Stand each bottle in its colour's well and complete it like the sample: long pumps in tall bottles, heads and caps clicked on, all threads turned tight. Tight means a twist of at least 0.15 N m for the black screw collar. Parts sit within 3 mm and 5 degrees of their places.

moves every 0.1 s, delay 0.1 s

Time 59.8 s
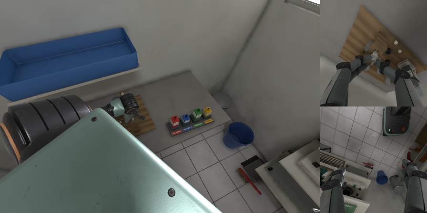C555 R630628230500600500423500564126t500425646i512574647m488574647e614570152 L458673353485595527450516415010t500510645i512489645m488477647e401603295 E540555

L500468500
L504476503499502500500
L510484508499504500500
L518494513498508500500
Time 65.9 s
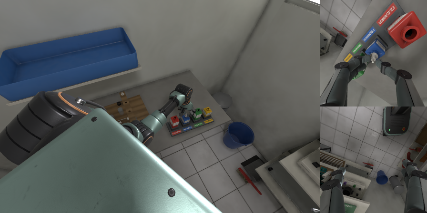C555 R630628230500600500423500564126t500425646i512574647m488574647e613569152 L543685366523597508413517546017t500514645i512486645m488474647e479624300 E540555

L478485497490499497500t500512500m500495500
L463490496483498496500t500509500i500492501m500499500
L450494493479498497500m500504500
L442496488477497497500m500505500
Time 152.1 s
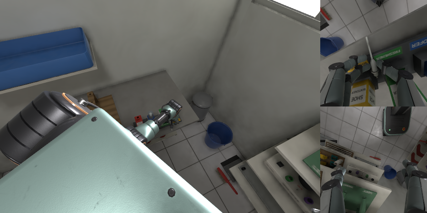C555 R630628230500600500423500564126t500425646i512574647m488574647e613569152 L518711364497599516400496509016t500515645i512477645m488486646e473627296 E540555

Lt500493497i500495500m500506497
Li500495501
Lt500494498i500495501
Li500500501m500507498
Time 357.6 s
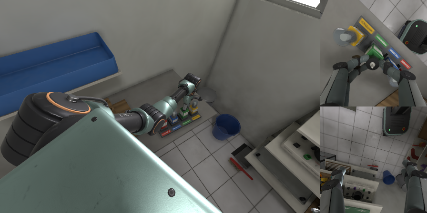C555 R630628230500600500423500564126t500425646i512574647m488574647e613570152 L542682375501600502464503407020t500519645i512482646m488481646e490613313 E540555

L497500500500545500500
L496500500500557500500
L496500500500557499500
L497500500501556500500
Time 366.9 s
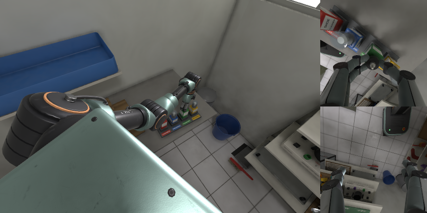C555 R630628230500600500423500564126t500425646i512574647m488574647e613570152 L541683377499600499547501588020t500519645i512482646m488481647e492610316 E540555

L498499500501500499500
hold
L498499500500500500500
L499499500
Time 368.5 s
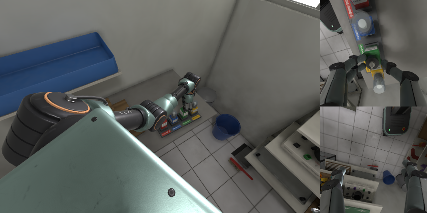C555 R630628230500600500423500564126t500425646i512574647m488574647e613570152 L541683377500600500468500595034t500526646i512475647m488475647e491611316 E540555

L498499499500441500500
L498500498500443500500
L498499498500442500500
L499499498499441499500
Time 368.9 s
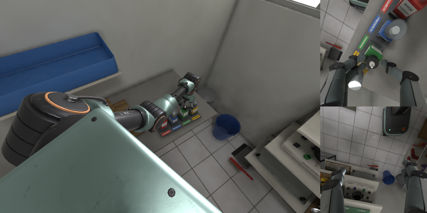C555 R630628230500600500423500564126t500425646i512574647m488574647e613570152 L541683376500600500408500540034t500526646i512475647m488475647e491611315 E540555

L499499499500441499500
L499499499500442500500
L499499499500441500500
L499499499500442500500
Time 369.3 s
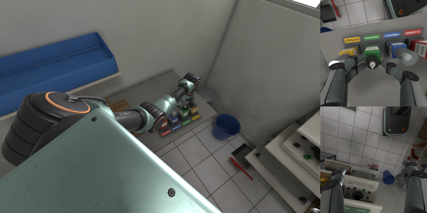C555 R630628230500600500423500564126t500425646i512574647m488574647e613570152 L541683376500600500410500457034t500526646i512475647m488475647e491612315 E540555

L499499499500442500500
L500499499500442500500
L500499500500442499500
L500499500500442499500
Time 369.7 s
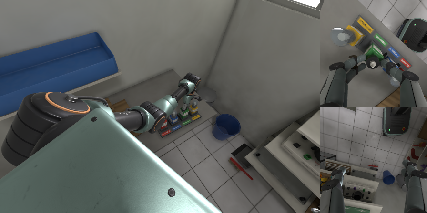C555 R630628230500600500423500564126t500425646i512574647m488574647e613570152 L541683376500600500471500404034t500526646i512475647m488475647e491612314 E540555

L499499500500441500500
L499499500500442500500
L499499500500443500500
L499499500499443499500
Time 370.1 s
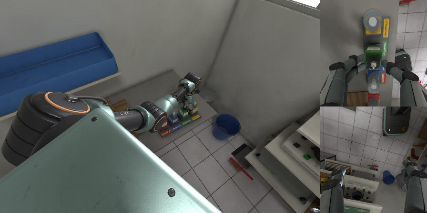C555 R630628230500600500423500564126t500425646i512574647m488574647e613570152 L541683376500600501552500414034t500526646i512475647m488475647e491611315 E540555

L499499500500441499500
L499499500500441500500
L499499500500442500500
L499499501500441500500
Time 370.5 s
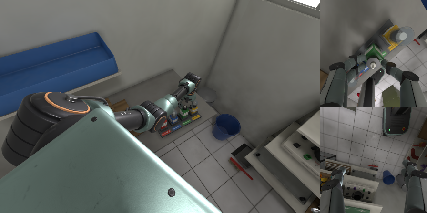C555 R630628230500600500423500564126t500425646i512574647m488574647e613570152 L542683376500600500596500471034t500526646i512475647m488475647e491611315 E540555

L498499500500441500500
L498499500500446500500
L498499500500464500500
hold
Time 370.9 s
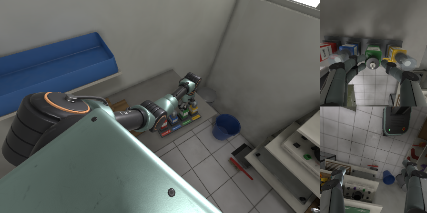C555 R630628230500600500423500564126t500425646i512574647m488574647e613570152 L542683376500600500583500556034t500526646i512475647m488475647e492611315 E540555

L498499500500498499500
hold
hold
Lt500495500i500504500m500505500
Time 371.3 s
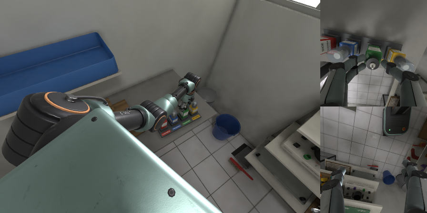C555 R630628230500600500423500564126t500425646i512574647m488574647e613570152 L542683376501600500580499560034t500526646i512475647m488475647e491611315 E540555

Lt500488500i500512500m500512500
Lt500496499i500503499m500504499
Lt500499500i500502500m500502500
Lt500494498i500503499m500506498
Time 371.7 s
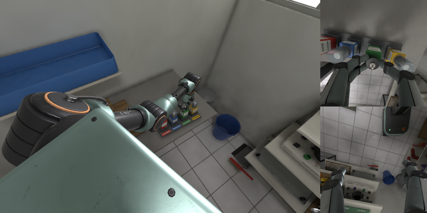C555 R630628230500600500423500564126t500425646i512574647m488574647e613570152 L541683377501600500580499560023t500520646i512481647m488480648e491611315 E540555

Lt500486496i500509498m500511497
Lt500481493i500514496m500515495
Li500513495m500516494
L499499500500504500500
L499498499500523500500t500483493
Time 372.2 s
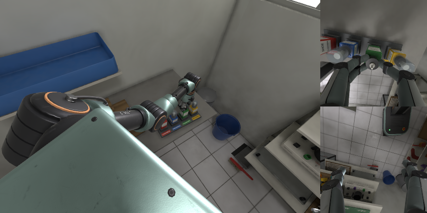C555 R630628230500600500423500564126t500425646i512574647m488574647e613570152 L541683376500600500580499560020t500518645i512482646m488480647e491611315 E540555

L499498499499544500500
L499499499500555500500m500515495
L499499499500558500500
L498499498500560500500
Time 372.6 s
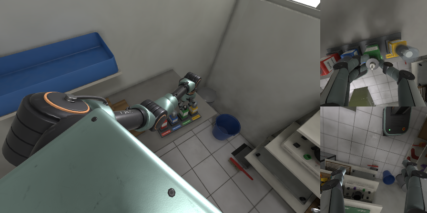C555 R630628230500600500423500564126t500425646i512574647m488574647e613570152 L542683376500600500599500513020t500518645i512482646m488481647e492610316 E540555

L498499499500558500500
L498499499500558499500
L498499499500559499500
L497499499500558500500
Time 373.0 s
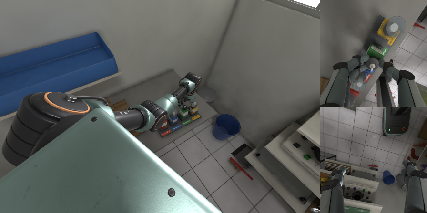C555 R630628230500600500423500564126t500425646i512574647m488574647e613570152 L542683376500600500575500434020t500518645i512482646m488481647e492611315 E540555

L497499499500559500500
L498500499500558500500
L498500500500558500500
L498499500500559500500
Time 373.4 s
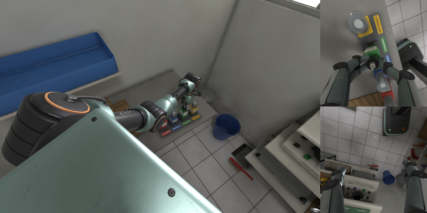C555 R630628230500600500423500564126t500425646i512574647m488574647e613570152 L541683376500600500502500400020t500518645i512482646m488481647e491611315 E540555

L498499500500558499500
L497499500499558499500
L497499500500559500500
L498499501500558500500
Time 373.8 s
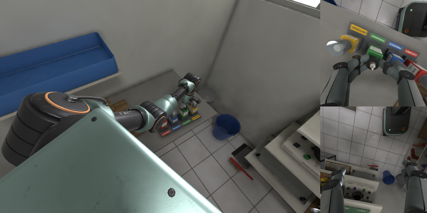C555 R630628230500600500423500564126t500425646i512574647m488574647e613570152 L541683376500600500427500432020t500518645i512482646m488481647e491611315 E540555

L498500500500559500500
L498499501500558500500
L498499500500558500500
L499499501500559500500
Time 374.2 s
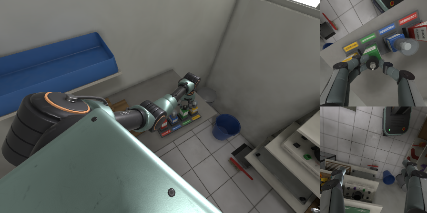C555 R630628230500600500423500564126t500425646i512574647m488574647e613570152 L541683376500600500400500508020t500518645i512482646m488481647e491611315 E540555

L499499501500558500500
L499499500500558500500
L499499500500558500500
L499499500500559500500
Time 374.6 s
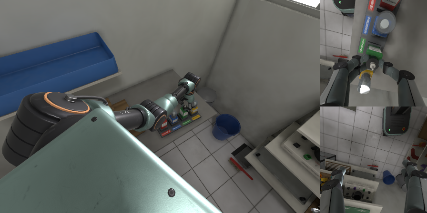C555 R630628230500600500423500564126t500425646i512574647m488574647e613570152 L541683377500600500440500580020t500518645i512482646m488481647e491610316 E540555

L500499500500560499500
L500499500500558499500
L499499500500554500500
L499499500500535500500
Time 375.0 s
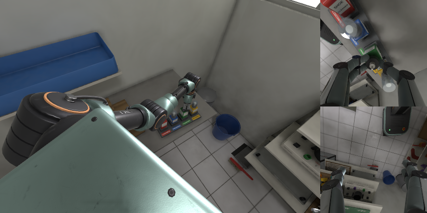C555 R630628230500600500423500564126t500425646i512574647m488574647e613570152 L541683377500600499520501598020t500518645i512482646m488481647e492610316 E540555

hold
hold
hold
L498499499500501500500t500491497i500506498m500508498
Lt500499500i500501500m500501500
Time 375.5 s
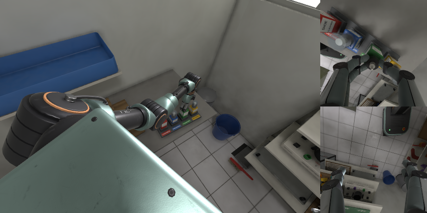C555 R630628230500600500423500564126t500425646i512574647m488574647e613570152 L541683377500600499548501588020t500518645i512482646m488481647e492610316 E540555

Lt500502500i500499500m500499500
L499499499500495500500t500503500i500498500m500497500
L498499500500476500500t500503500i500496500m500496500
L498499500501455499500t500505500i500494500m500495500
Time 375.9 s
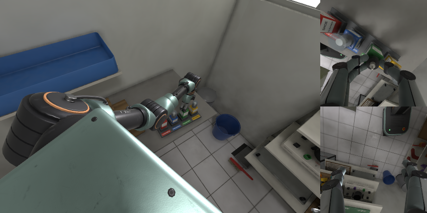C555 R630628230500600500423500564126t500425646i512574647m488574647e613570152 L541683377500600499549501587024t500521646i512481646m488479647e492610316 E540555

L497499500501444499500m500497499
L497499499500441500500i500498500
L497499499499442500500
L497499499500441500500
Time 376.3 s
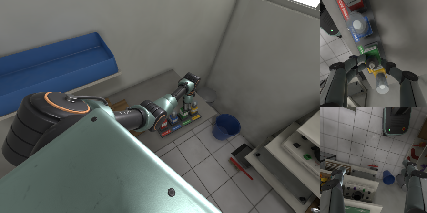C555 R630628230500600500423500564126t500425646i512574647m488574647e613570152 L541683377500600500478500597034t500526646i512475646m488475646e491611316 E540555

L497499499500440500500
L498499499500441499500
L498499499500442499500
L498499498500441500500
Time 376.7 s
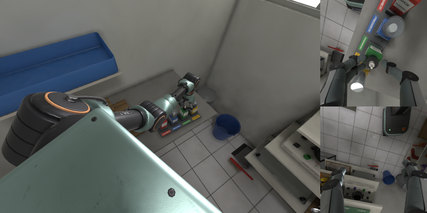C555 R630628230500600500423500564126t500425646i512574647m488574647e613570152 L541683376501600500412501548034t500526646i512475646m488475646e491611315 E540555

L498499498500441500500
L499499498500441500500
L499499499500442499500
L500498499500442499500
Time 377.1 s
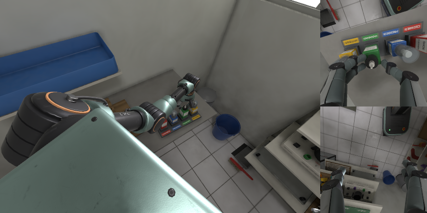C555 R630628230500600500423500564126t500425646i512574647m488574647e613570152 L540683376500600501403500476034t500526646i512475646m488475646e490612314 E540555

L499499499500442500500
L500499499499442500500
L500499499500441499500
L500499500500442499500
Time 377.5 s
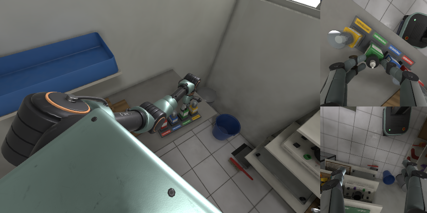C555 R630628230500600500423500564126t500425646i512574647m488574647e613570152 L541683376500600501453501412034t500526646i512475646m488475646e491612314 E540555

L499500499500441499500
L499499500500441500500
L499499500500442500500
L500498500500441499500
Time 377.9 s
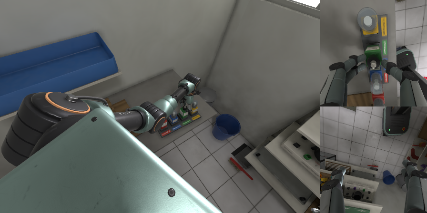C555 R630628230500600500423500564126t500425646i512574647m488574647e613570152 L541683376500600501543501410034t500526646i512475646m488475646e491612314 E540555

L499499500500441499500
L499499500500442500500
L499499501500442500500
L499499501500446499500
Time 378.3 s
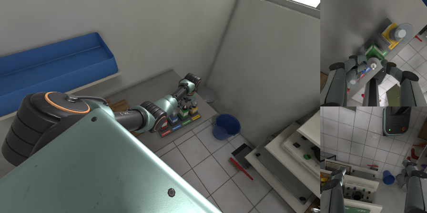C555 R630628230500600500423500564126t500425646i512574647m488574647e613570152 L541683376500600501593500463034t500526646i512475646m488475646e491611315 E540555

L498499500500464499500
L498499500500486500500
hold
hold
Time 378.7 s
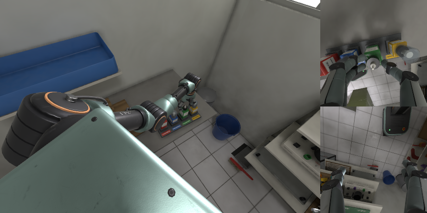C555 R630628230500600500423500564126t500425646i512574647m488574647e613570152 L541683376500600501597500525034t500526646i512475646m488475646e491611315 E540555

Lt500495499i500504500m500504500
Lt500488499i500512500m500511500
Li500511500m500511500
Lt500498499i500501499m500501499
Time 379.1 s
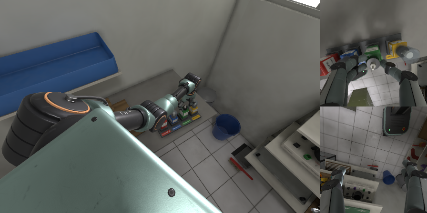C555 R630628230500600500423500564126t500425646i512574647m488574647e613570152 L541683376500600501597500524025t500521645i512479647m488478646e492611315 E540555

Lt500490495i500504497m500507497
Lt500481491i500511494m500513494
L499499499500504500500t500479490i500515494m500517493
L499499499500523499500
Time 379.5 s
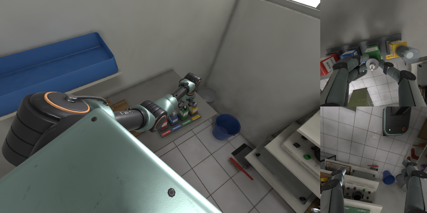C555 R630628230500600500423500564126t500425646i512574647m488574647e613570152 L541683376500600501597500524021t500519644i512482646m488479646e492611315 E540555

L499500499499544499500t500480491i500515495m500518494
L498500499500554500500t500482493i500512496m500516495
L498499499500558500500t500485495i500509498m500514496
L498499499500557500500t500483493i500511496m500516495
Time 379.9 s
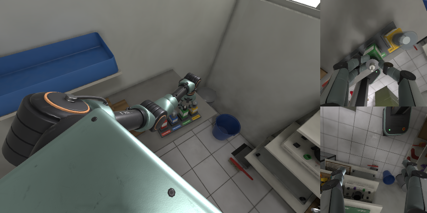C555 R630628230500600500423500564126t500425646i512574647m488574647e613570152 L542683376500600500599499483019t500518644i512484645m488480646e492611315 E540555

L498499499500557500500t500481492i500513495m500518494
L498499499500557500500t500480490i500514494m500519493
L497499499500557499500t500480491
L497499499500557499500
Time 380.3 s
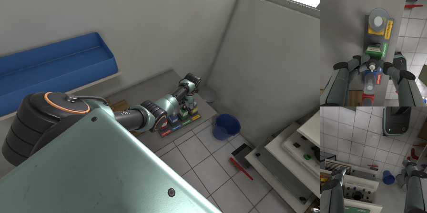C555 R630628230500600500423500564126t500425646i512574647m488574647e613570152 L541683376500600500546500411019t500518644i512483646m488479646e492611315 E540555

L497500499500558500500
L498499500500557500500
L498499500500557499500
L498499500500558499500
